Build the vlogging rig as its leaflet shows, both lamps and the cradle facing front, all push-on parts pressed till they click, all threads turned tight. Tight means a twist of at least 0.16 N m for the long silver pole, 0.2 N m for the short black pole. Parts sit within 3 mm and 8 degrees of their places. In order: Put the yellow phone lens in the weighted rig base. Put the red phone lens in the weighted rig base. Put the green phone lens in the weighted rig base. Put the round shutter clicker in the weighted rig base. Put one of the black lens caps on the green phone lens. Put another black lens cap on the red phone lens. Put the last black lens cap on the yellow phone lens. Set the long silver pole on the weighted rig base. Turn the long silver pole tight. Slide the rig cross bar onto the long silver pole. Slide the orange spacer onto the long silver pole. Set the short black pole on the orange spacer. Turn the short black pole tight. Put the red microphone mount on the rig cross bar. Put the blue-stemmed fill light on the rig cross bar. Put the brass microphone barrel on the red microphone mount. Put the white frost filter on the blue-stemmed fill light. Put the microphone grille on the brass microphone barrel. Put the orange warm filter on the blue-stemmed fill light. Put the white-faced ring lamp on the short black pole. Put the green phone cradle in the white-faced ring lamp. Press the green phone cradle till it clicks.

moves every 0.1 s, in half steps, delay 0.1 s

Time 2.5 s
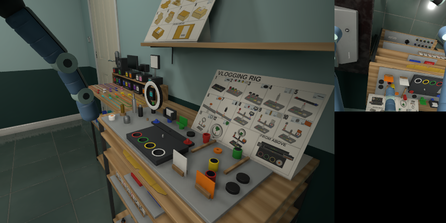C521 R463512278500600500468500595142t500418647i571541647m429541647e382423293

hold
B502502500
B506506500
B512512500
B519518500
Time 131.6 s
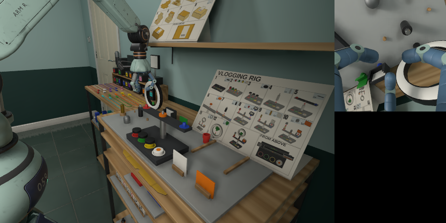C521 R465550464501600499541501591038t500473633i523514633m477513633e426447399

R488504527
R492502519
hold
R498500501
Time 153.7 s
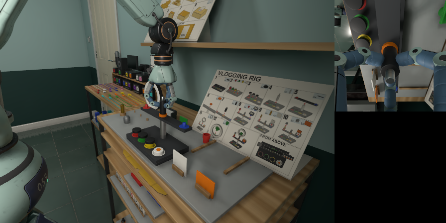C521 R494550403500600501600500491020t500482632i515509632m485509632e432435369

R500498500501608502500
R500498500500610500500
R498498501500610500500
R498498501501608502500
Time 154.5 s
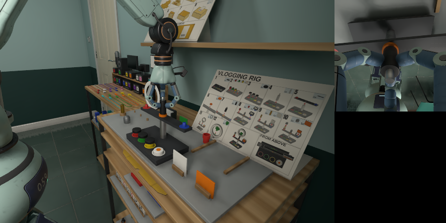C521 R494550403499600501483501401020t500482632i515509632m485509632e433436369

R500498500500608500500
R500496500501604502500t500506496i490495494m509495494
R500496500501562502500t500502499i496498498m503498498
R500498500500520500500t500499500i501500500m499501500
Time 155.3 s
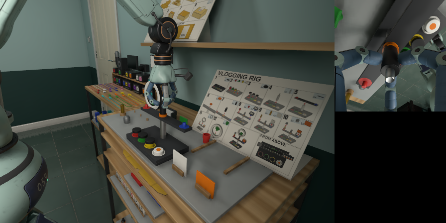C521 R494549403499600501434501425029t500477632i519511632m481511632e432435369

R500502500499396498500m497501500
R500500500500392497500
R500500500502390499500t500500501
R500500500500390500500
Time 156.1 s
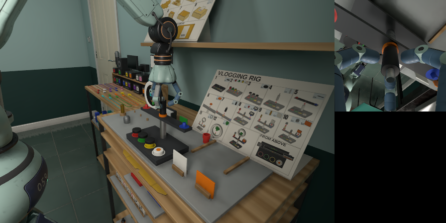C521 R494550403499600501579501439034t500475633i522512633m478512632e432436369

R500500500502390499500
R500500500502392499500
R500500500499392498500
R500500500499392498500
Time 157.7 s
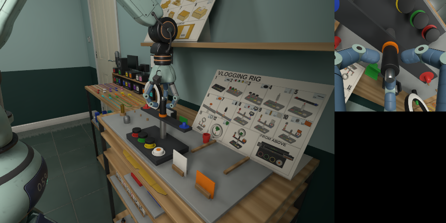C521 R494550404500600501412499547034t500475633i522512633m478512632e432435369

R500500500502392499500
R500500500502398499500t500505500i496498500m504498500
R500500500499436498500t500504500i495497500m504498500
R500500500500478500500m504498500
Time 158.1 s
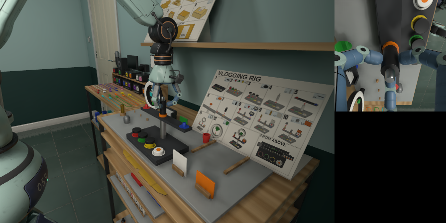C521 R494550403500600501402500481024t500480633i518510633m482510632e432435369

Rt500499500i496497500m504498500
Rt500499499i499499499m500499500
Rt500504497i494497496m505497496
Rt500508495i490494492m510495493
R500500500500508500500t500511494i486492490m513493491
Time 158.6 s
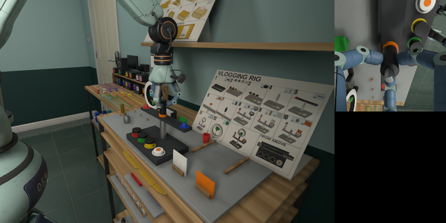C521 R494550403499600502402500480021t500481632i516509633m484509632e432435369

R500500500500546500500t500509495
R500498500498586501500i487493491
R500498500498606501500
R500498500500608500500
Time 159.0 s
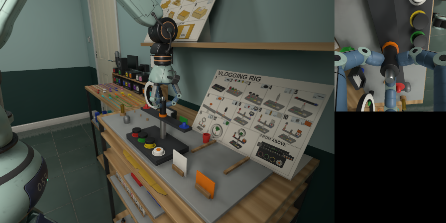C521 R494550403499600501403499523019t500482632i515509632m485509632e432435369

R500498500501610502500
R500498500501610502500
R500498500500608503500
R500498500500608503500
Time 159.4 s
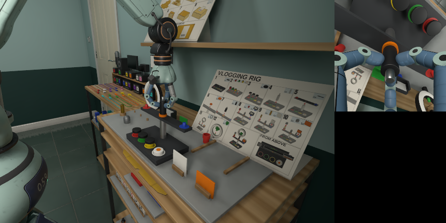C521 R494550403500600501452499587019t500482632i515509632m485509632e432435369

R500498500501610502500
R500498500500608500500
R499498498500610503500
R500498500501610502500
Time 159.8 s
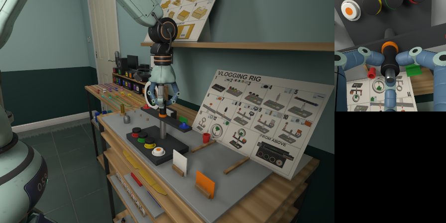C521 R494550403500600501531499595019t500482632i515509632m485509632e432435369

R500498500501610502500
R497498500501608502500
R500498500500608503500
R500498500500610503500
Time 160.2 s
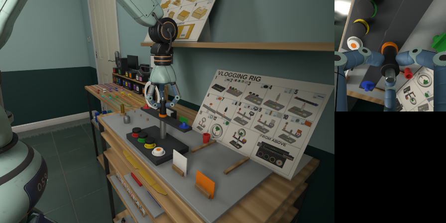C521 R494550403500600501591500541019t500482632i515509632m485509632e433436369

R498498501500608500500
R498498501500610500500
R500498500501608502500m511492491
R500498500501610502500
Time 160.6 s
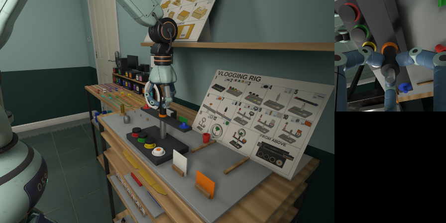C521 R494550403499600501592501461019t500482632i515509632m485509632e433436369

R498498501500610500500
R498498501500610500500
R498498501501610502500
R500498500501608502500
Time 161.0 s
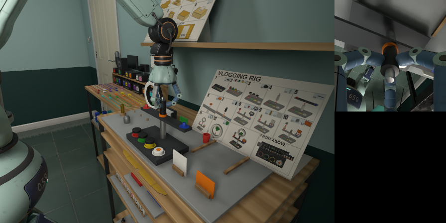C521 R494550403500600501533501406019t500482632i515509632m485509632e432435369

R500498500501610502500
R498498501498610501500
R498498501498608501500
R500498500501600502500t500506497i490494494m509493494
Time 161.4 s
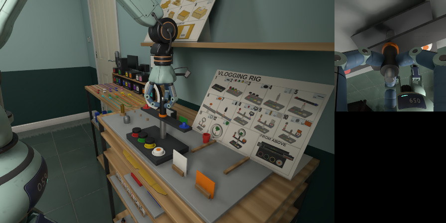C521 R494550403499600501453500412019t500482632i515509632m485509632e432435369

R500496500501562502500t500502499i496498498m503498498
R500496500500522500500t500499500i501500500m499501500
Rt500497500i503502500m497502500
R500498500500492500500t500495499i504503499m496502499
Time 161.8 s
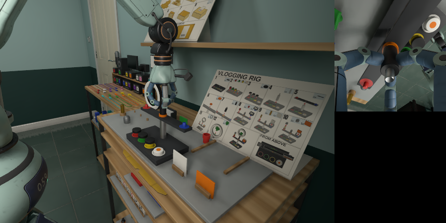C521 R494550403500600501423501436022t500481633i517509633m484510632e432435369

R500500500500454500500t500494499i505503499m495503499
R500502500499416498500t500496500m496502500
R500500500499398498500
R500500500500394500500m499500501
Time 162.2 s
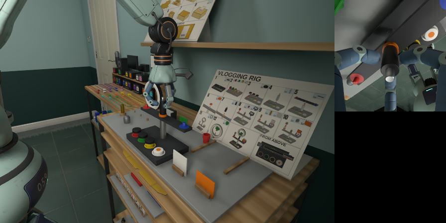C521 R494550403500600501457501410033t500475632i521512632m479512632e432435369

R500500500502394499500i500500501
R500500500502394499500
R500500500499396498500
R500500500499396498500
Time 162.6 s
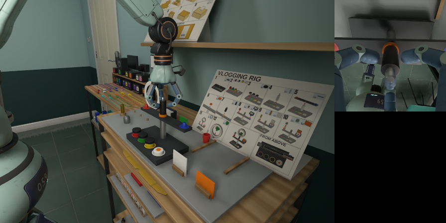C521 R494550403499600501535501407034t500475632i522512633m478512632e432435369

R500500500502394499500
R500500500502392499500
R500500500499394498500
R500500500499394498500
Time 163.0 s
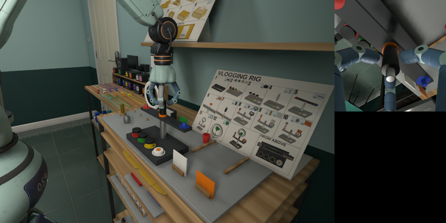C521 R494550403500600501592501461034t500475632i522512633m478512632e432435369

R500500500500394500500
R500500500500394500500
R500500500500394497500
R500500500500394497500
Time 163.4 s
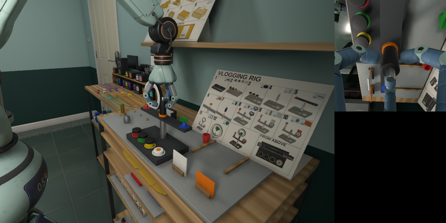C521 R494550403499600501592500539034t500475632i522512633m478512632e432435369

R500500500500394500500
R500500500500394500500
R500500500499396498500
R500500500500396497500
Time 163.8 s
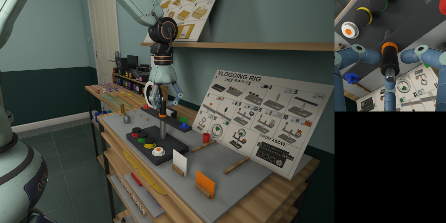C521 R494550403499600501536499593034t500475632i522512633m478512632e432435369

R500500500500394497500
R500500500499394498500t500505500i495497500m504498500
R500500500499394498500
R500500500500402500500t500505500m504498500
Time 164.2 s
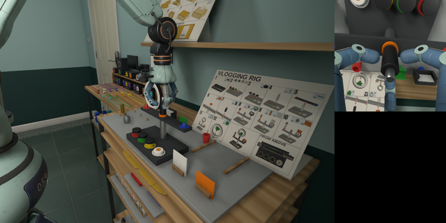C521 R494550403500600501458499591030t500477632i520511633m480512633e432435369

R500500500500440500500t500503500i495497499m504497500
R500500500500478500500t500503500i495497499m504497500
Rt500498500i499500500m504497500
R500500500500508500500t500501499i497498498m503499498
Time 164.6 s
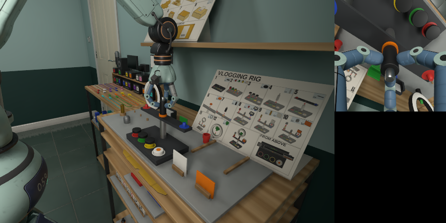C521 R493550403499600501427499569022t500480633i516509633m483509633e432435369

R500500500500544500500t500505496i492495494m508496494
R500500500500580500500t500507496i490494493m509495493
R502500499500598500500i489495493m509494493
R502498499501602502500t500507496i489495493m510493493
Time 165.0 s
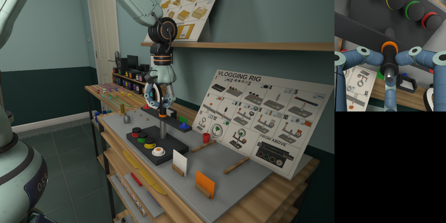C521 R494550404500600501461499592020t500481632i515508632m485509632e432435369

R500498500500604503500t500507496i487494492m511492492
R500498500500602503500t500508495i487494491
R499498498501604502500
R500498497500602500500
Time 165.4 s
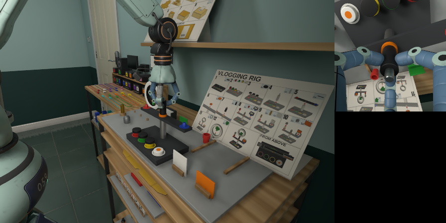C521 R494550404499600501537499593020t500481631i515508632m485509632e432435369

R499498498498602501500
R499498498501602502500
R499498498501604502500
R499498498501596502500
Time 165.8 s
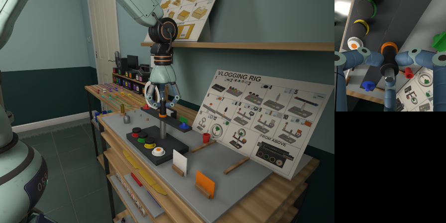C521 R494550404500600501591500541020t500481631i515508632m485509632e432435369

R499498498500558500500
R497498500500520500500
hold
hold
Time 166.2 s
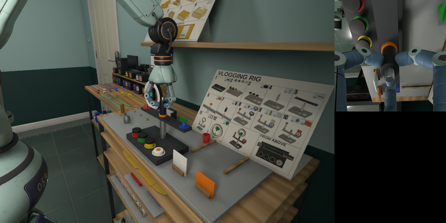C521 R494550404500600501600500505020t500481631i515508632m485509632e432435369

R497498500500510500500t500510494i484493488m514490489
R497498500501520502500t500517489i476488479m522486480
R497498500501524502500t500519486i473487474m525484476
R499498498500526500500i473486474m525484475
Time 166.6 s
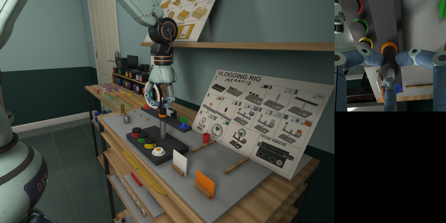C521 R494550403499600501600501495019t500482631i515508632m485510632e432435369

R499498498500526500500
R497498500500526500500
R497498500500526500500
R499498498500526500500
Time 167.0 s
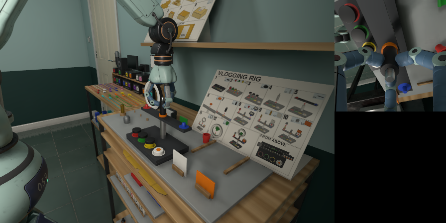C521 R494550403500600501597501475019t500482631i515508632m485510632e432435369

R499498498501526502500
R498498501501526502500
R498498501500524500500
R497498500500526500500
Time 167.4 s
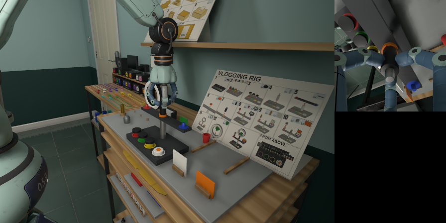C521 R494550403499600501590501457019t500482632i515508632m485510632e432436369

R497498500500526500500
R500498500500526500500
R498498501500526500500i472487473m524482475
R498498501500528500500
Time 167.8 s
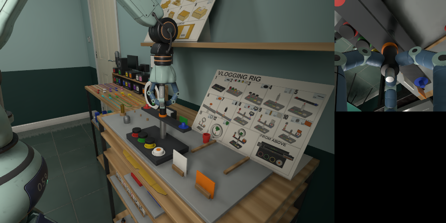C521 R494550403500600501580501440019t500482632i515508632m485510632e432435369

R498498501500528500500
R498498501501524502500
R498498501501518502500
R498498501500512500500
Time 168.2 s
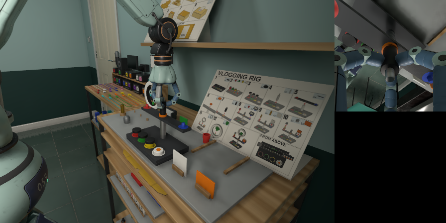C521 R494550403499600501568502426019t500482632i515508632m486510632e433435369

R498498501500510500500
R498498501500510500500
R498498501500510500500t500519485i471489473m523481476
R500500500500496500500
